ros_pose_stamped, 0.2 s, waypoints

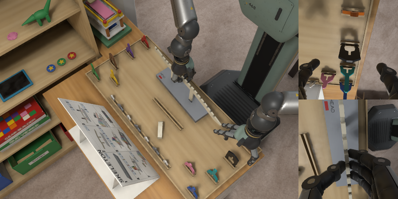R 478 -63 137, -9 1 -100, -99 3 9, 1, tips 0 -12 144, 23 7 146, 0 7 146, -23 7 146. L 524 310 140, 17 -2 -99, 0 100 -2, 105, tips 0 63 145, 23 -103 129, 0 -60 147, -23 -103 129. Base. Camera 971 438 1258, -25 -40 -88, -79 61 -5
right_pose: {position: {x: 0.4776, y: -0.0634, z: 0.1370}, orientation: {x: 0.694, y: -0.718, z: -0.035, w: 0.032}}
right_gripper: {position: 0.0012}
right_thumb: {thumb_x: 0.0000, thumb_y: -0.0120, thumb_z: 0.1442}
right_index: {index_x: 0.0230, index_y: 0.0069, index_z: 0.1461}
right_middle: {middle_x: 0.0000, middle_y: 0.0069, middle_z: 0.1461}
right_ring: {ring_x: -0.0230, ring_y: 0.0070, ring_z: 0.1462}
left_pose: {position: {x: 0.5237, y: 0.3100, z: 0.1396}, orientation: {x: -0.002, y: 0.996, z: -0.008, w: 0.085}}
left_gripper: {position: 0.1055}
left_thumb: {thumb_x: 0.0000, thumb_y: 0.0627, thumb_z: 0.1455}
left_index: {index_x: 0.0230, index_y: -0.1026, index_z: 0.1291}
left_middle: {middle_x: 0.0000, middle_y: -0.0604, middle_z: 0.1469}
left_ring: {ring_x: -0.0230, ring_y: -0.1026, ring_z: 0.1291}
base: {forward: 0.0000, left: 0.0000, turn_left: 0.000}

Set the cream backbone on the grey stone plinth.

right_pose: {position: {x: 0.4776, y: -0.0634, z: 0.1330}, orientation: {x: 0.693, y: -0.719, z: -0.035, w: 0.032}}
right_gripper: {position: 0.0000}
right_thumb: {thumb_x: 0.0000, thumb_y: -0.0015, thumb_z: 0.1391}
right_index: {index_x: 0.0230, index_y: 0.0005, index_z: 0.1436}
right_middle: {middle_x: 0.0000, middle_y: 0.0004, middle_z: 0.1436}
right_ring: {ring_x: -0.0230, ring_y: 0.0004, ring_z: 0.1435}
left_pose: {position: {x: 0.5249, y: 0.3116, z: 0.1356}, orientation: {x: -0.002, y: 0.996, z: -0.008, w: 0.085}}
left_gripper: {position: 0.0915}
left_thumb: {thumb_x: 0.0000, thumb_y: 0.0535, thumb_z: 0.1455}
left_index: {index_x: 0.0230, index_y: -0.1025, index_z: 0.1292}
left_middle: {middle_x: 0.0000, middle_y: -0.0524, middle_z: 0.1469}
left_ring: {ring_x: -0.0230, ring_y: -0.1025, ring_z: 0.1292}
base: {forward: 0.0001, left: 0.0002, turn_left: 0.001}
